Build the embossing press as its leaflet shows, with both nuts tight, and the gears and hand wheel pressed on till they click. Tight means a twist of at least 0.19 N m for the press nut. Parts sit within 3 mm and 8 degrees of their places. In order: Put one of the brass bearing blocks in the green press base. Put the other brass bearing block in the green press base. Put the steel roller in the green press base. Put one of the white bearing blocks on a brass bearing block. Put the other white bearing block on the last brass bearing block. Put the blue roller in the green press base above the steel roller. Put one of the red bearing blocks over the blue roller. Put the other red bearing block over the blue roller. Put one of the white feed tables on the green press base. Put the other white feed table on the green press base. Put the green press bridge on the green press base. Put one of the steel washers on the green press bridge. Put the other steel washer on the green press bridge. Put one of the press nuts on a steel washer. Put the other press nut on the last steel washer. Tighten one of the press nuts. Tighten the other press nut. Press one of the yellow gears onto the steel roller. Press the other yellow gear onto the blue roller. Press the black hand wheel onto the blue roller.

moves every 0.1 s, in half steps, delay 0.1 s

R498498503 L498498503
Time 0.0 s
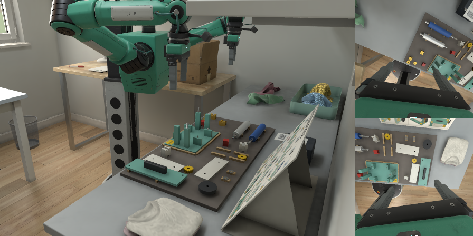C521 R503557472499600500473500404110e413506493 L568559589500600499473499404110e578517681

B499496497
B496487491
B492473482
B488461474
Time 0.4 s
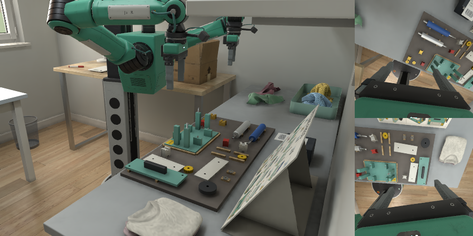C521 R499556470499600499472499404110e410506492 L566559586500600499472499404110e577517678

B484450466
B482443461
B481439459
B480438458
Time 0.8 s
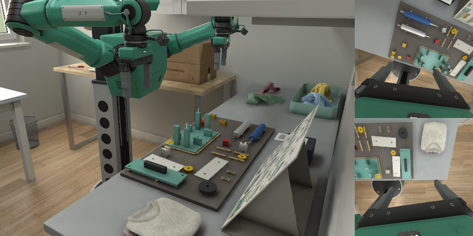C521 R469557446499600500462500407110e385506480 L546559555500600500462500407110e569517650

B481441460
B483447463
B486457470
B490468478
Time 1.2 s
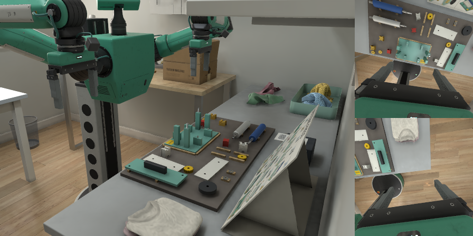C521 R433557425500600500452500412110e354506467 L522559525500600500452500412110e556517616

B495482487
hold
hold
hold
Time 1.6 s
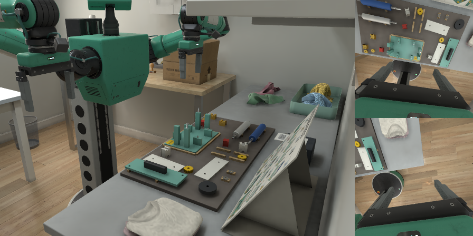C521 R423557421499600500449500414110e341506464 L516559517500600500449500414110e550517604

hold
hold
L498498501 E507499
E528497
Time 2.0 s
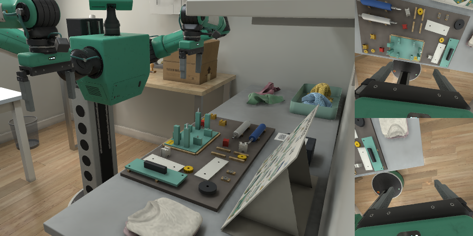C521 R423557420499600500449500414110e341506464 L516559517500600500449500414110e550517603

R502496507 E561495
E595492
E621489
E630488
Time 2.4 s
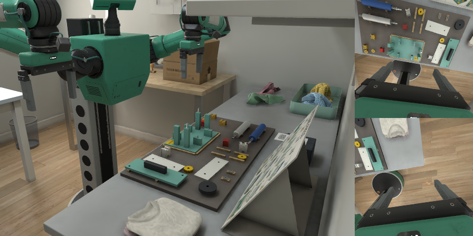C521 R423557421499600500449500414110e341506464 L516559517500600500449500414110e550517603

E622489
E597491
E561495
hold
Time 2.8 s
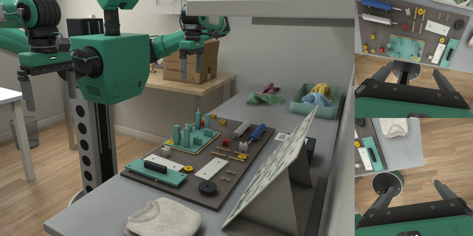C521 R423557421499600500449500414110e341506464 L516559517500600500449500414110e550517603

hold
hold
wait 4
L496498502498498501500
L491500500498496505500
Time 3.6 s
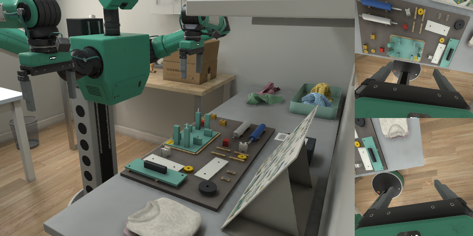C521 R423557421499600500449500414110e341506464 L516559517500600500450500414110e550517603

L483500498497494511500e502504499
L475502495493490517500e504506503
L465500493491484522500e505508506
L455498492491480530500e505508506
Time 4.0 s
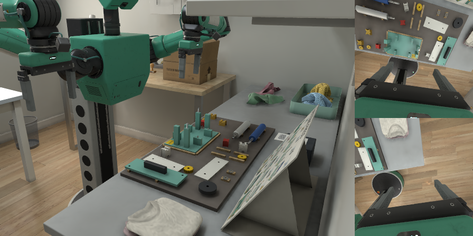C521 R423557421499600500449500414110e341506464 L513559516493600497454494412110e550518604

L448492486491476536500e506508508
L441488485492470542500e507510510
L436480481493466547500e509514513
L434468480494460555500e511514517
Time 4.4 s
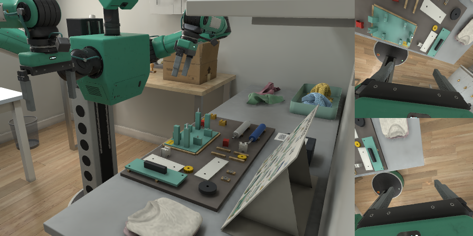C521 R423557421499600500449500414110e341506464 L501558512467593486477478405110e552520607

L434456476496454563500e514520518
L437444474502450569500e515522520
L442432471507446575500e513520520
L456418467513444581500e514520522
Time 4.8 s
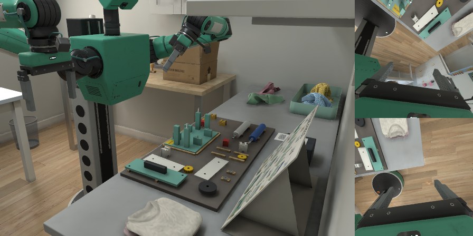C521 R423557421499600500449500414110e341506464 L489550508440575471514475404110e554522610

L474408462519442589500e515524524
L495402460524440595500e514526522
L520404456530438602500e514526527
L544408455534438606500e514528527
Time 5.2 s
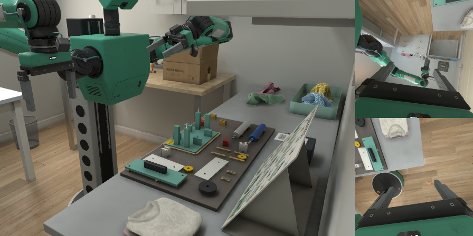C521 R423557421499600500449500414110e341506464 L484532499422536449558510419110e556525615

L569418455539440610500e513526529
L593434459543442615500
L614460464546442616500
L628486470547444618500
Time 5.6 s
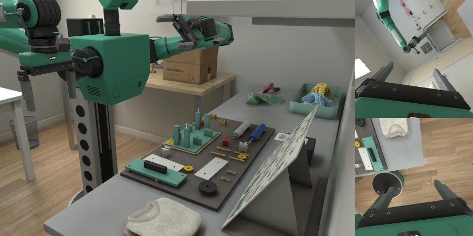C521 R423557421499600500449500414110e341506464 L497516490438497422551575457110e559530621

L638516480545444618500
L643546494546442620500
L637574508547442618500
L627598524546440616500
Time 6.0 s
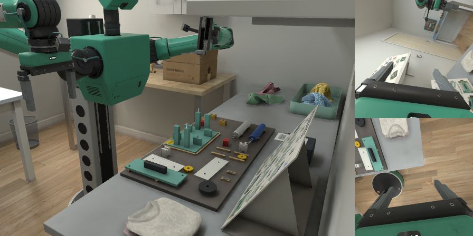C521 R423557421499600500449500414110e341506464 L525519485481492402481598495110e561534628

L610620543546438611500e507526526
L592632561545438605500e505522527
L569636577546438598500e503512528
L548638590547438591500e503514528
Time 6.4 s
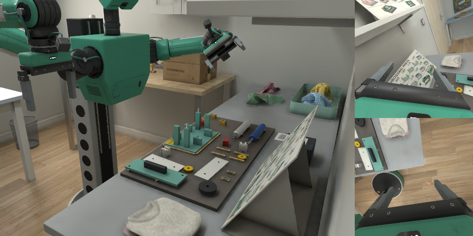C521 R423557421499600500449500414110e341506464 L550546494521530407412547495110e562540636

L527632601547440582500e502512526
L509624610547440575500e502514526
L494610615547442566500e501514520
L483594615546448555500e501514520
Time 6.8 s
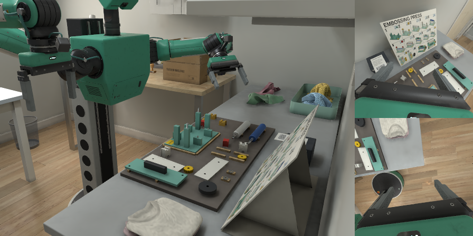C521 R423557421499600500449500414110e341506464 L555570512527566430406503466110e563543640

L475580614545452549500e500512518
L470562608544456542500e500510513
L469548601541462535500e499508512
L470536594538466530500e499508512
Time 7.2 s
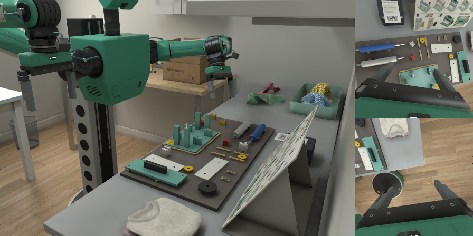C521 R423557421499600500449500414110e341506464 L550588537515593468429488431110e563546646

L471526583534472523500e500512509
L473518570530478518500
L477512557525482514500
L484506547521486510500
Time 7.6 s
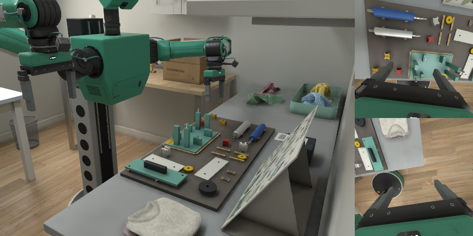C521 R423557421499600500449500414110e341506464 L544594553504600491445495417110e562547648

L490502532513492507500
L494500519507496505500
L497500508
hold
